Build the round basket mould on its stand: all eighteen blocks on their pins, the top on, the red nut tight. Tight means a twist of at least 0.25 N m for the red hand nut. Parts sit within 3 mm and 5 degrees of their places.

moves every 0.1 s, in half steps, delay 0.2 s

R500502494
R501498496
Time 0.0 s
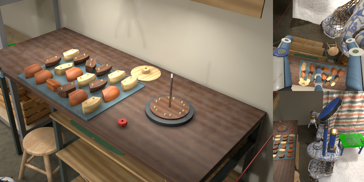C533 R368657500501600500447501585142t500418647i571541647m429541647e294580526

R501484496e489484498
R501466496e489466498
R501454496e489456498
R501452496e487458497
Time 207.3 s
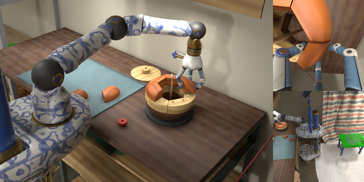C533 R561695568499600499592501539060t500455647i531518645m471516646e478629563

hold
hold
hold
Rt500511498i496494499m502495499
Rt500501500i500500501m501500500
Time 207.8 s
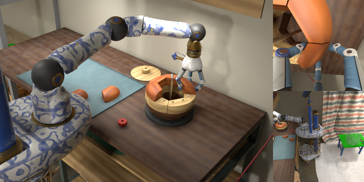C533 R561696568499600499592501539061t500455647i531519646m471517646e478630563

Rt500499500i501500500m499500500
Rt500499500i502500500m498500500
Rt500498500i502500500m497500500
Rt500498500i503501500m497501500
Rt500496500i508504500m490505500
Rt500498500m491505501
Rt500501500i506503501
Rt500503500
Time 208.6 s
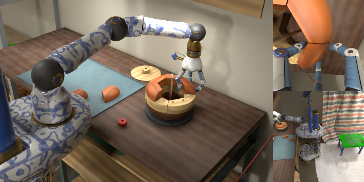C533 R561697568499600499592501539069t500451647i535521646m466519646e478630563

Rm499501500
hold
R495492496
R495478496
R494460500e516502488
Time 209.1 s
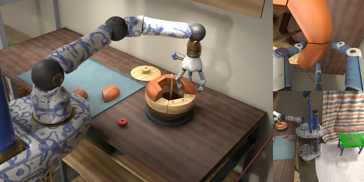C533 R561697568499600499592501539078t500452647i541524647m460523647e478630563

R495442506e516498485
R490442520500502500500
R484458539500504500500
R466478560500510500500
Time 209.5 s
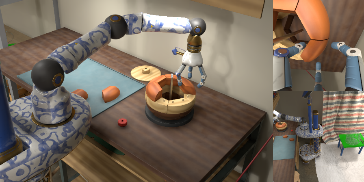C533 R561689569499600499592501539078t500452647i541524647m459523647e478627563

R442492572500520500500
R412498564501530498500e435502552
R387500544500540497500e404496564
R371498522500546497500e381490560
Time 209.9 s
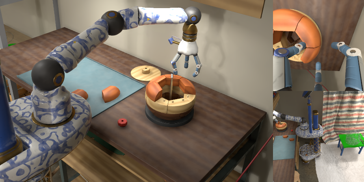C533 R555683581499600499595501532078t500453647i541524647m459523647e473624566

R364498506498550499500e376488548
R362500496498550499500e378492536
R361500495498550499500e380498525
R366506494500548500500e385506516
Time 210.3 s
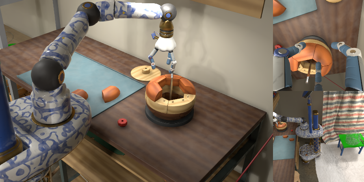C533 R530683587500600500600500501078t500453647i541524647m459523647e446620578

R376518492500546500500e396516510
R386540490499546502500e408530507
R390564491499546502500e412546506
R397576492500542500500
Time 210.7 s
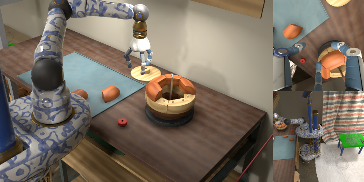C533 R503685587501600501594499467078t500453647i541524647m459523647e418618582

R409574492500532500500
R429562493500522500500
R449552495499512502500e470536500
R467540495
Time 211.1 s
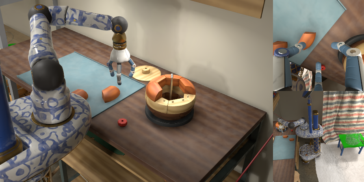C533 R482699586501600501581499441078t500453647i541524647m459523647e398626581

R481526497500502500500
R490514496
R494506498
hold
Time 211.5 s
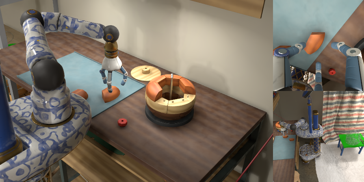C533 R474707586501600500577499436078t500453647i541524647m459523647e391630579

hold
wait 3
R501500498
hold
hold
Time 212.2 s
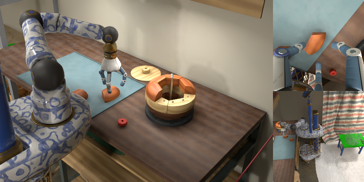C533 R473708586501600500577499436078t500453647i541524647m459523647e391630579

hold
R497516497
R496534499502500501500
R496550499e519532514
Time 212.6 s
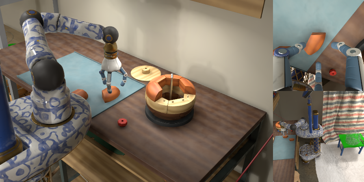C533 R474708586501600500577499436078t500453647i541524647m459523647e391630579

R498556499e521540516
R498550499e522538514
R498538499
R498520496
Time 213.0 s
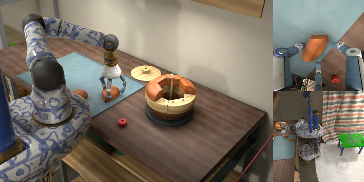C533 R473719586500600500577500436078t500453647i541524647m459523647e392635581

hold
R498500499
hold
Rt500503500i498498500m503499500
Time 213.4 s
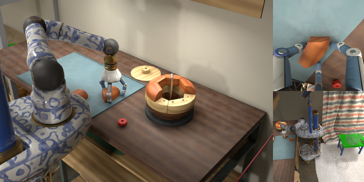C533 R473722586500600501577500436078t500452647i541524647m459523647e393638581

Rt500508500i493495500m504498500
Rt500507500i491495500m504498500
Rt500499500i496498500m504497500
Ri500500499m504497500
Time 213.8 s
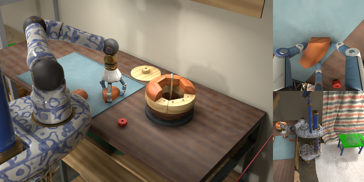C533 R473722586501600501577500436071t500457647i537521647m462522647e393638581

Rt500507499i494495499m506496499
Rt500515497i485491496m513493496
Rt500520496i479488494m519489494
Ri482488494m516489495
